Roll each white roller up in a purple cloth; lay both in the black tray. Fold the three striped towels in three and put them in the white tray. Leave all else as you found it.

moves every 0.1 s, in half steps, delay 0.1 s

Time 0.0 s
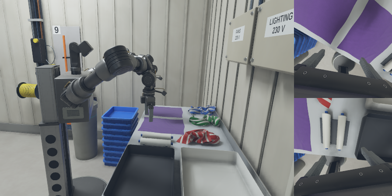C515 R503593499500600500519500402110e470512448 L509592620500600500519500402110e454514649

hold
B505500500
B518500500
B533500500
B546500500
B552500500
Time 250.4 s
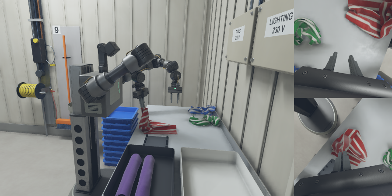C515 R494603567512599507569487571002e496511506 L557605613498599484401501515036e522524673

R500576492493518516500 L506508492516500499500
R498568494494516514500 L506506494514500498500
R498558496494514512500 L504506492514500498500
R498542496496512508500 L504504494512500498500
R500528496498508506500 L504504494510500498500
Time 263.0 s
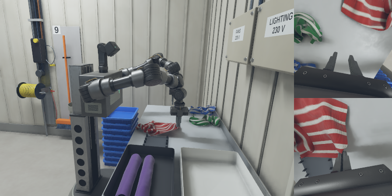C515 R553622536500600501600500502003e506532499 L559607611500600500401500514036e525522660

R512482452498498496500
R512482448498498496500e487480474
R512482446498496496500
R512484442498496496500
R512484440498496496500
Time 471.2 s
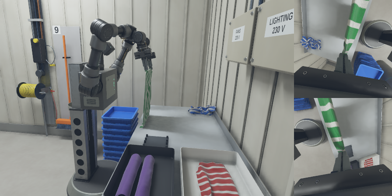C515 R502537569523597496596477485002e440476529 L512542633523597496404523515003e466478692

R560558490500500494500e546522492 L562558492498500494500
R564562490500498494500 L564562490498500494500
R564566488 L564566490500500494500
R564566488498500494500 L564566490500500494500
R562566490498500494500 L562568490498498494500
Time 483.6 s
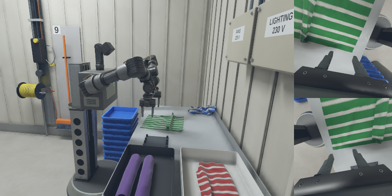C515 R502618568500600500599500485059e484525514 L516618633500600500401500515060e511527690

hold
hold
R504500496502500500465 L506500500498500500464
R510502492506500498500 L514500502494500502500
R521502485510500498500 L526502507488500502500
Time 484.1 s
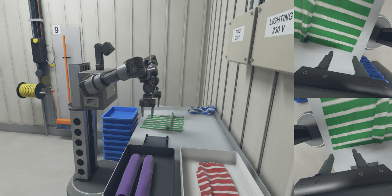C515 R503618568500600502599500485043e484525513 L517618633500600498401500515048e511528691

R529504479514500496500 L538504509484500501500
R537506473520500497500 L550506512480500503500e498520552
R543508467524500497500 L556508512478500503500e496522556
R547508464526500497500 L562510512476500503500
R549510464526500495500 L564510512472500503500
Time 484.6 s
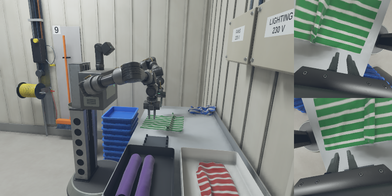C515 R512620561502598520599501485024e478533498 L530620636497598481401500515024e511534704

R551510466528500495500 L566510512472500505500
R549510468528500495500 L564510512472500505500
R545510470526500495500 L558510508474500503500
R541512473524500495500 L552512508474498503500
R533512481522500495500 L544512506478498501500
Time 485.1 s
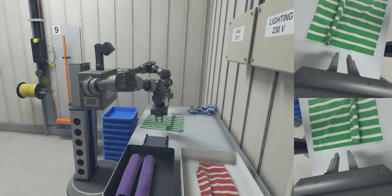C515 R525623553506591542599500486024e472543487 L545622638493591458401500515024e510544714

R526512487518502497500 L534514503482500501500
R520514495516502497500e494522490 L524514499484500501500
R516520501514500496500 L518518495484500501500
R514524504514500496500 L514524490486500502500
R514528504514500498500 L514530488488500502500
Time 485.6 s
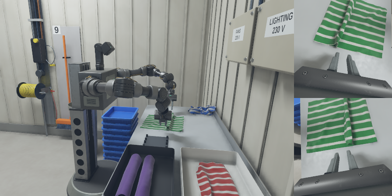C515 R530627552508583555599500485024e471550484 L552627638492583445401500515024e510552716

R512530506512500498500 L513530484488500502500
R512530508510500498500 L511530484488500502500
R510528510510500498500 L509528484490500502500
R508524508508502498500 L506524488492498502500
R506518506506502498500 L502518490494498502500
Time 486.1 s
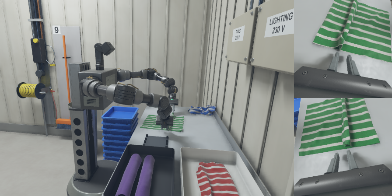C515 R533634554509578562599500485024e472558484 L555635634490578438401500515024e512560714

R502512504504500498500 L502512494496500500500
R500506502
hold
R500500500
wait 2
L500500498
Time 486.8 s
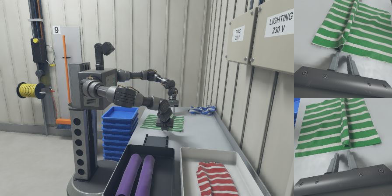C515 R533636554510577564599500485024e472560484 L555636633490577437401500515024e512562714

R500500502 L500500494
R500500504 L500502490
R500500506 L498502488
R500500508 L498502488
R502500510 L498500486
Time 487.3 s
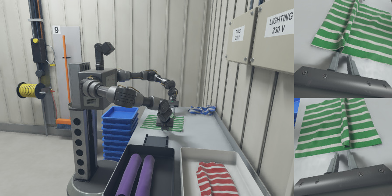C515 R533636555510577564599500485024e472560484 L555637631490577437401500515024e512562713

R502498510 L498500488
R502498510 L498500490
R502500512 L496500494
R502500512 L494500498
R502500510 L492500500
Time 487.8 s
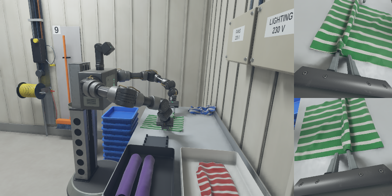C515 R534636558510577563599500485024e474560485 L554637629490577437401500515024e513563712

R500500510 L490498500
R500500510 L490498500e498492506
R500500508 L490498500
R500498508 L492498496
R500498506 L492500494
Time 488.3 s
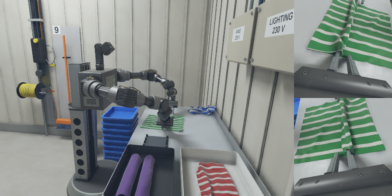C515 R534636560510577564599500485024e474561486 L552636628491577437401500515024e512562713

R498500506 L494500492
R498500506 L494498492
R498500506 L494498492
R498500506 L494498492
R498500506 L496500492
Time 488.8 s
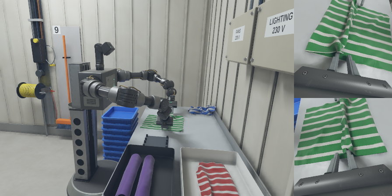C515 R533636562510577563599500485024e475561487 L550636626490577437401500515024e512562712

L498500494
hold
R498500500
hold
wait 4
R498498500 L500498500496500500500
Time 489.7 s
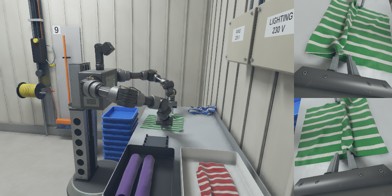C515 R533636562510577563599500485024e475561487 L550636626490577437401500515024e513562712

R496498502 L500498500494500502500
R492498504 L500500500492500502500
R490498504 L500500500490500502500
R490496504 L498500500488500502500
R492494502 L500498500488500502500
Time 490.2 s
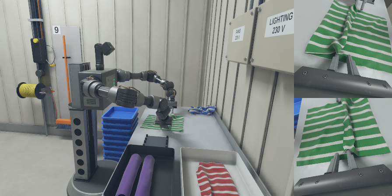C515 R531636563510577564599500485024e474561486 L550636626489572431401500515024e512565715

R494492496 L500498498488500502500
R494490490498500500500e494484496 L500500498488500502500
R495484482496500502500 L500500498488500502500
R493480478494500502500 L500498500490500502500
R493480480492500502500 L500498500492500502500
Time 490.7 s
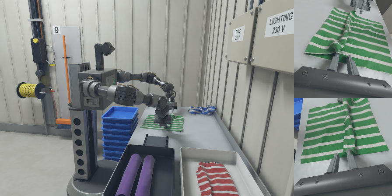C515 R530632560509578562599500485024e472557484 L550636625489564424401500515024e510569717

R494484486490500502500 L500498498492500502500
R500486494488500502500
R504488502486500502500
R508490508482500503500
R512490510478500503500
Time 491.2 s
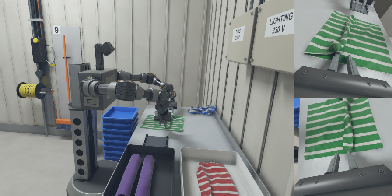C515 R530629558508585552599500485024e475551487 L551636625488562422401500515024e510571718

R515490517476500503500
R517490519472500505500
R519490521470500505500
R521490521470500505500
R521490521470500505500
